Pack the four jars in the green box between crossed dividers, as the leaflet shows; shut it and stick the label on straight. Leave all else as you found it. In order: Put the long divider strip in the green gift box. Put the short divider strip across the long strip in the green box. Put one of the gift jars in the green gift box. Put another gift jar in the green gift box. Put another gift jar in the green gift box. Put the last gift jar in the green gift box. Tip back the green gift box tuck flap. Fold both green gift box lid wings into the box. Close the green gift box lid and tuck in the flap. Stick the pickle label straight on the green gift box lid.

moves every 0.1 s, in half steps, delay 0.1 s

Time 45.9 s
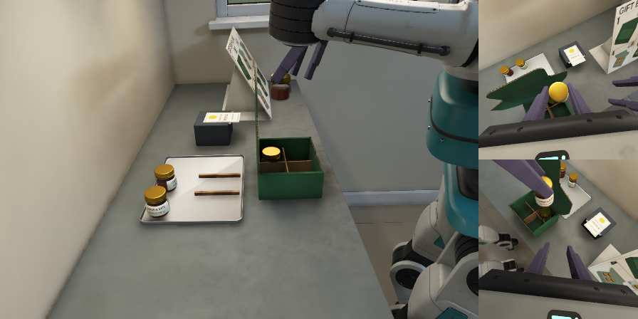C530 R540583498461587469437500578045e634546543 L520574462448583519535501594048e519523383

L480580406500484497500
L481570414498486499500
L484560427500486500500
L489544447500490500500
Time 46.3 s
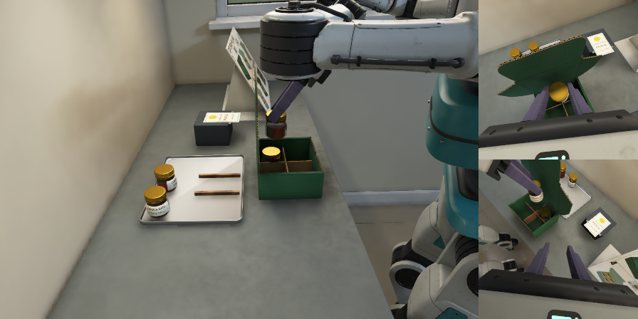C530 R540583498461587469437500578045e634546543 L515591442447584513524500597048e515531367

L494528468498494499500
L496512485
hold
hold
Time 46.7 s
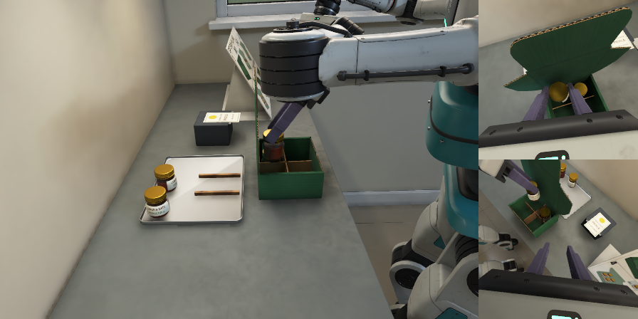C530 R540583498461587469437500578045e634546543 L513598434446584510519500598048e514535361

hold
L500510500
L500524500
L500544500
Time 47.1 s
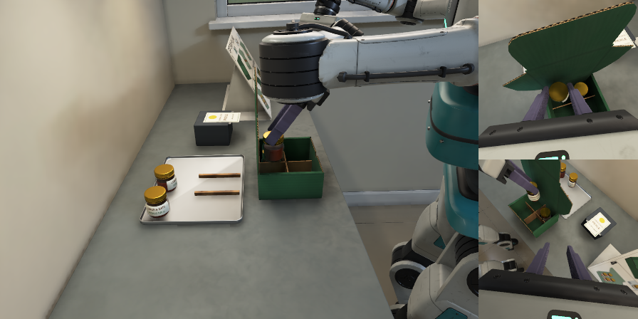C530 R540583498461587469437500578045e634546543 L513600434447584510519500598048e514536361

L502560501
L502568501e504532505
L500562500e505530506
L500550500e503522502
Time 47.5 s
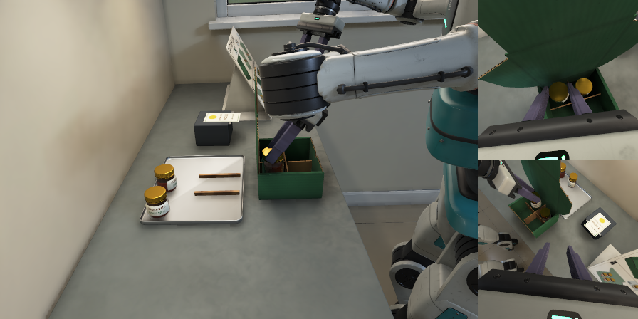C530 R540583498461587469437500578045e634546543 L513613434446584510518500598048e515542362

L500536500
L501522498
L500512500500500500512
hold
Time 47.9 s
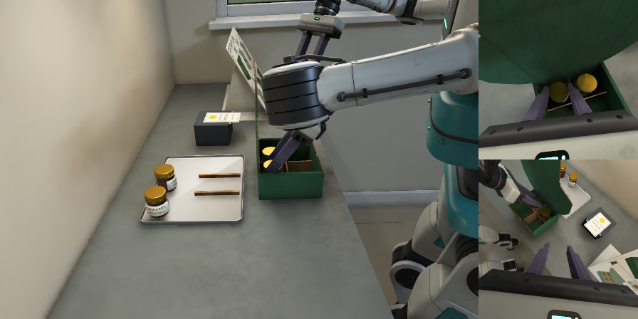C530 R540583498461587469437500578045e634546543 L513620434446584510519500598048e516546362

hold
hold
hold
hold
L503490500
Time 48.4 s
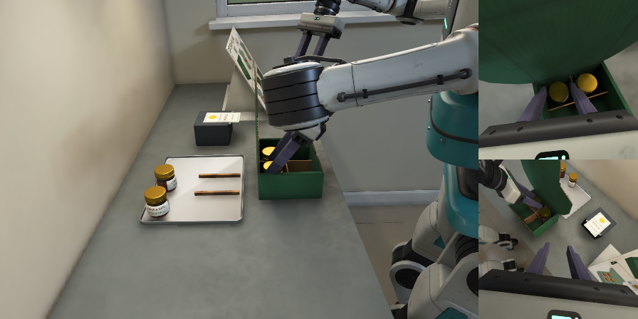C530 R540583498461587469437500578045e634546543 L513620434446584510519500598060e516546362

L504476498
L505452496
L506430495
L507408490500502500500
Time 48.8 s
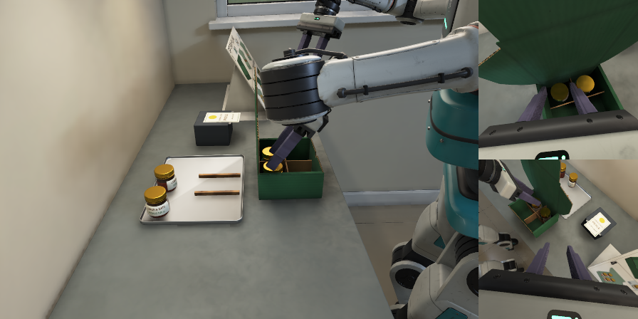C530 R540583498461587469437500578045e634546543 L514613434446584510519500598060e515544362

L508392486500504500512e496438482
Re500500500 L505384479500506500500e499430474
L504380478500506500500
L502378477500506500500e510422470
